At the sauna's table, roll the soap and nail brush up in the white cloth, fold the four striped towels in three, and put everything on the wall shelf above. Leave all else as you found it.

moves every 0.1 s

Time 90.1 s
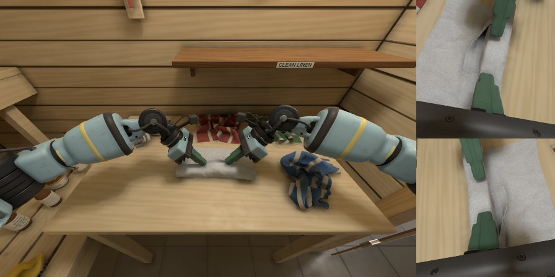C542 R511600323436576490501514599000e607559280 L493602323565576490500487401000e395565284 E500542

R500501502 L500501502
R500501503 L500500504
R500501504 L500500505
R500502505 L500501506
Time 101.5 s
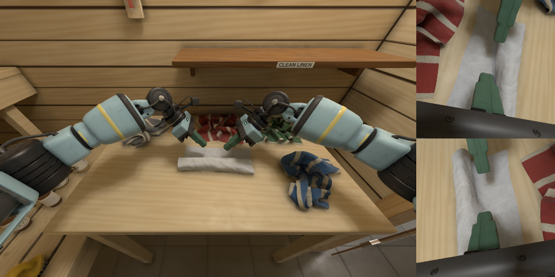C542 R511598338436576490501514599000e598559285 L493596341564576489500486401000e406562290 E500542

R500500499 L500500498
R500500495 L500500492
R500500489 L500500485
R500500484 L499499478
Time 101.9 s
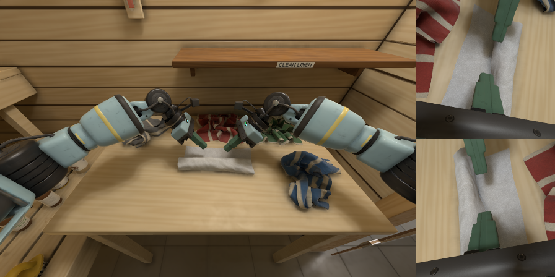C542 R511598335436576490501514599000e599560284 L493596337564576489500486401000e404562289 E500542

R500501483 L499499476500501499500
R500502486 L500500481
R500503492 L500502488
R500507497 L500506495
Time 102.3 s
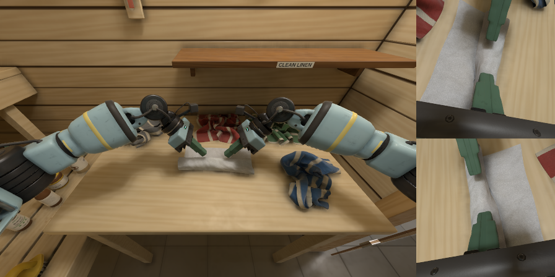C542 R511598330436576490501514599000e603560282 L493596329564576489499486401000e398564287 E500542

R500510499 L500510499500500500500
R500507500
L500503500
R500500500
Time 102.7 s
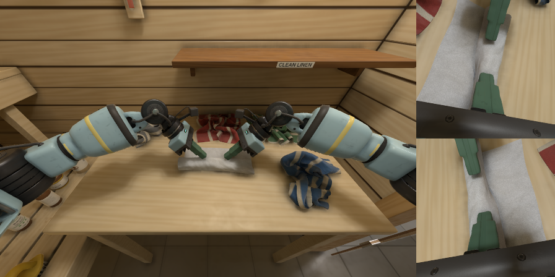C542 R511601329436576490500514599000e603561282 L493599329564576489499486401000e398565286 E500542

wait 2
R500501500
L500501500
R500502499 L500502500
R500502499
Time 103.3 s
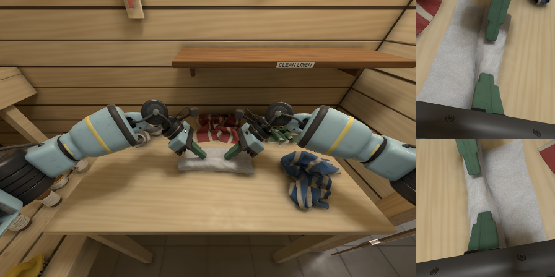C542 R511602329436576490500514599000e603562282 L493599329564576489499486401000e398565286 E500542

L500502500
R500502500
hold
R500502500
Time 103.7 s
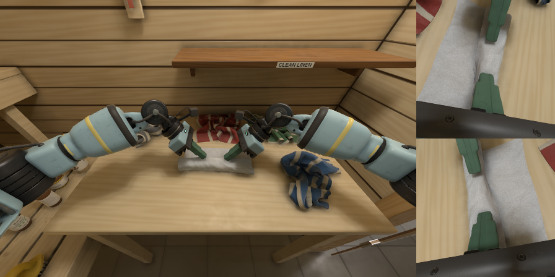C542 R511602329435576490500514599000e603562282 L493599329565576489499486401000e398565286 E500542

R500502499
hold
L500503499
hold
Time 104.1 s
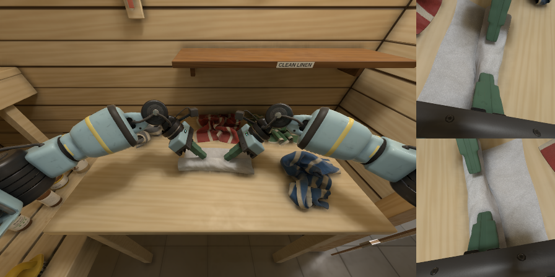C542 R511602329435576490501514599000e603562282 L493599329565575489499486401000e398565286 E500542

L500502500
hold
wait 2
R500502500
R500502502 L500502501
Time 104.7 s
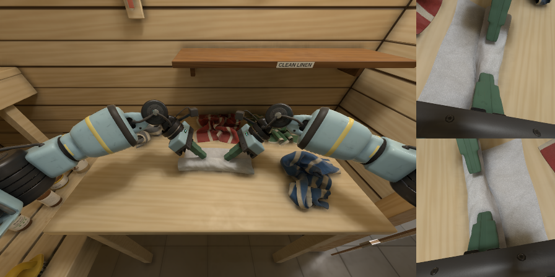C542 R511602329435576490501514599000e603562282 L493599329565575489499486401000e398565286 E500542

R500502503 L500502503
R500502503 L501502503
R500502504 L501502503
R500502504 L500502503
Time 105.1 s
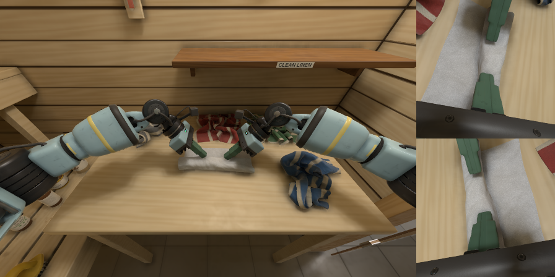C542 R511602331435576490500514599000e602562282 L493600331565576489499486401000e399565287 E500542

R500503504 L500502504
R500503504 L500502504
R500503503 L500502503
R500503503 L500502503
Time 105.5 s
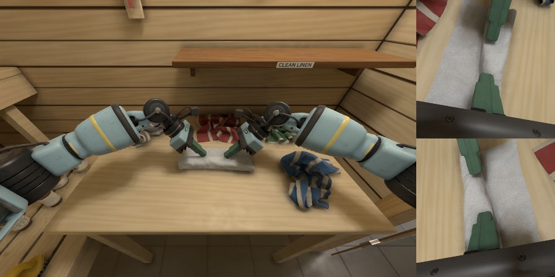C542 R511602332435575490500514599000e602562283 L493600332564576489499486401000e400565287 E500542

R500503504 L500502504
R500504504 L500502504
R500504504 L501502503
hold
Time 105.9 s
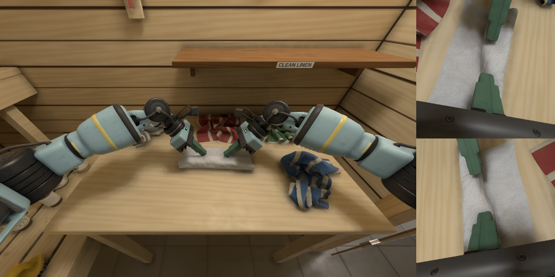C542 R511603334435575490500514599000e601562284 L493600333565576489499486401000e401565288 E500542

L500502501
hold
hold
hold
R500503502 L500502502
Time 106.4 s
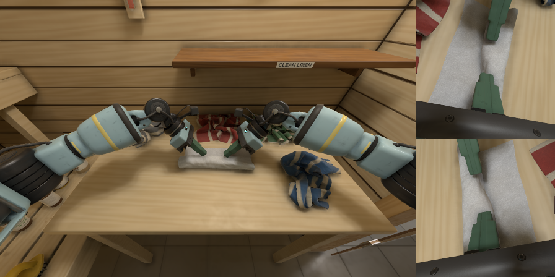C542 R511603334435575490500514599000e600562284 L493600334565576489499486401000e401565288 E500542

R500503504 L500503503
R500503505 L501503504
R500503505 L501503504
R500503505 L500503504
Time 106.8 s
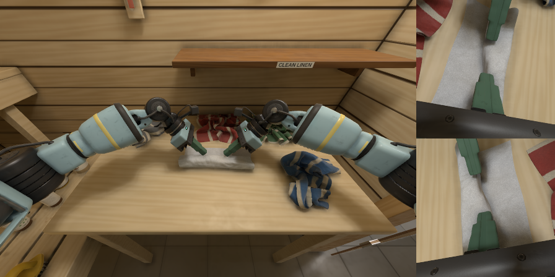C542 R511603335435576490500514599000e599562284 L493601335565575489499486401000e402565288 E500542

R500503504 L500503504
R500504504 L500503504
R500504504 L500503503
R500504504 L500504503
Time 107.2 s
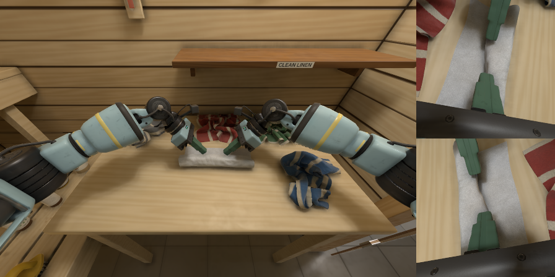C542 R511603337435575490501514599000e598563285 L493601336565575489499486401000e403565288 E500542

R500504504 L500504503
R500504504 L501503503
R500504503 L501504503
R500504503 L500504503
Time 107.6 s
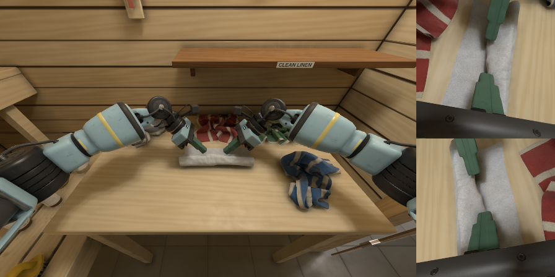C542 R512604339435576490501514599000e597563285 L493602338565575489499486401000e404566289 E500542

R500504503 L500503502
R499503502
L500500501
hold
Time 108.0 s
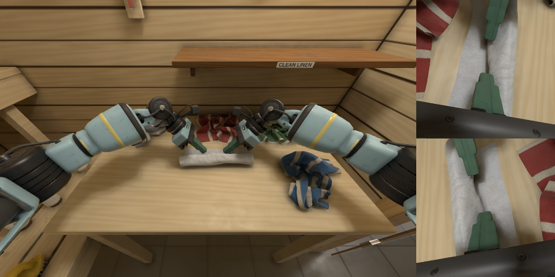C542 R511605339436576490500514599000e596563286 L493602338564576488499486401000e405566289 E500542

hold
R500501500 L500501501
R500503501 L500502502
R500504501 L500503502
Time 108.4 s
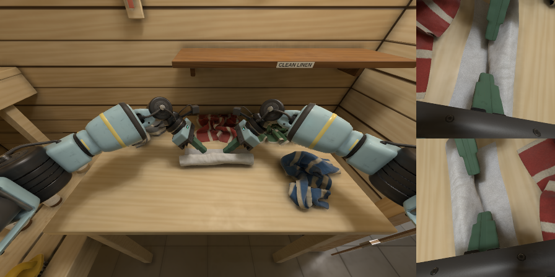C542 R511605340436576490500514599000e596563286 L493603339564576489499486401000e405566289 E500542

R500504501 L500502503
R500503502 L500502503
R500503502 L500502502
R500502501 L500502501
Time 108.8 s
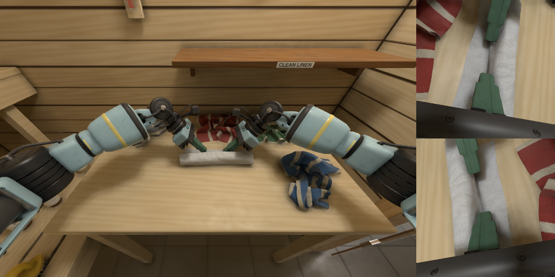C542 R511606340436576490500514599000e595564286 L493604340564576489499486401000e406566289 E500542

R500501501 L500501501
hold
R500500500
hold
hold
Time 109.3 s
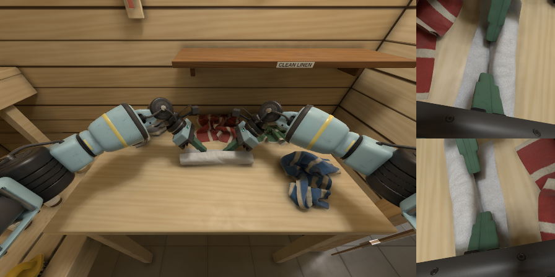C542 R511607340436576490500514599000e595564286 L493604340564576489499486401000e406566289 E500542

R500500503 L500500503
R500499507 L500499506
R500496508 L500497506
R500494506 L500495505
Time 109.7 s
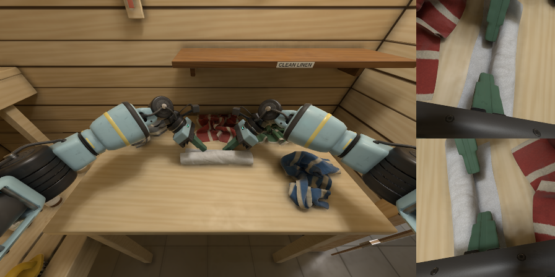C542 R511606343436576490500514599000e594564287 L493603342564576489499486401000e408566290 E500542

R500490503 L500493503
R500487500 L500491501
R500484499 L500489500
R500484500 L500489499
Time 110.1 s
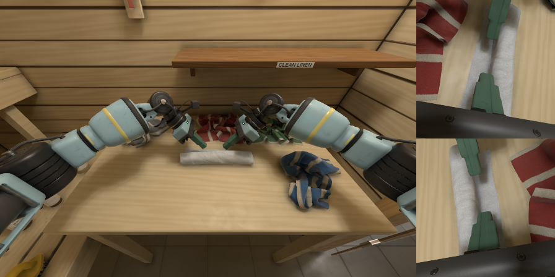C542 R511601343436576490501514599000e593561287 L493600343564576488499486401000e408564290 E500542

R500487500 L500491499
R500491499 L500493499
R500494494 L500495494
R500496489 L500497489
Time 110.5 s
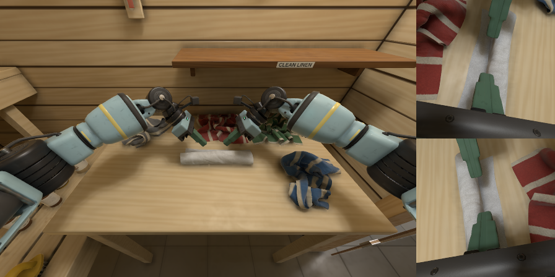C542 R511597343436576490501514599000e594559287 L493597342564576489499486401000e407563290 E500542

R500498488 L500498488
R500499491 L500499491
R500500495 L500500495
hold
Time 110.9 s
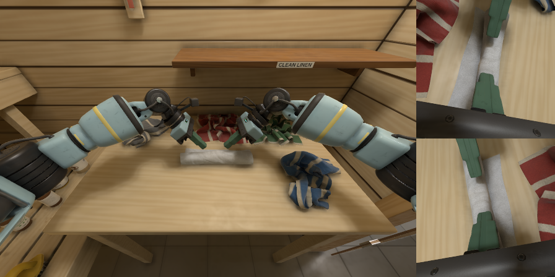C542 R511596338436576490501514599000e597559286 L493596338564576489499486401000e404563289 E500542

hold
hold
R500500497 L500504497
R500501494 L500508495
R501506496 L500511496
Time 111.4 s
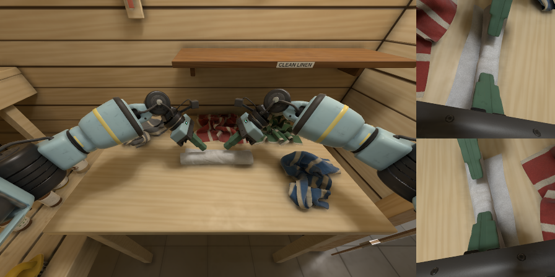C542 R511596337436576490501514599000e598560285 L493598336564576488499486401000e403564289 E500542

R501510499 L500510499
R500508500 L500507501
hold
R500500499500499500500
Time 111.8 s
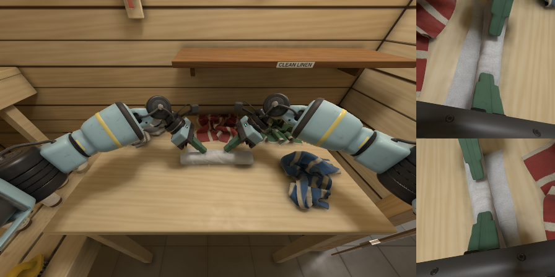C542 R511599337436576490501514599000e598561285 L493600336564576489499486401000e403565288 E500542

hold
hold
hold
R500501500 L500501500
R500502500
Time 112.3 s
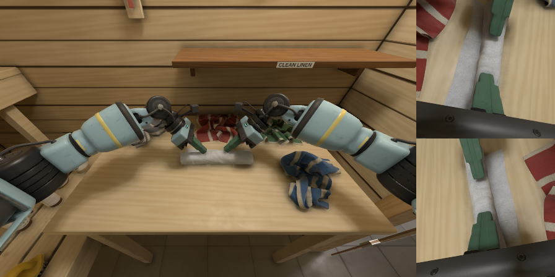C542 R512599336436576489500514599000e598561285 L493601336564576489499486401000e403565288 E500542

R500502500 L500502500
L500502500
R500502500 L500503500
R500502499
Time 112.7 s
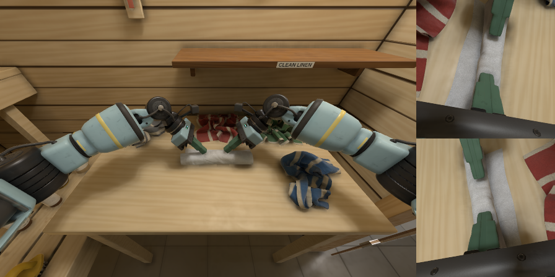C542 R511600337436576489500514599000e598562285 L493601337565576489499486401000e403566288 E500542

R500502499
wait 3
L500502499
hold
hold
